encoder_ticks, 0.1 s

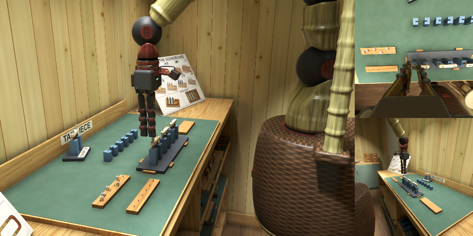R joints -32 5 32 98 0 44 22, 465 270 143, 0 0 -100, 17 -99 0, 16. Torso joints 267. Camera 16 1031 444, 41 -87 -29, -90 -43 0
1687,2108,2417,3169,2051,2544,2297,16,267

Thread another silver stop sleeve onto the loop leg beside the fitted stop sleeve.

1664,2137,2400,3128,2051,2573,2320,16,267
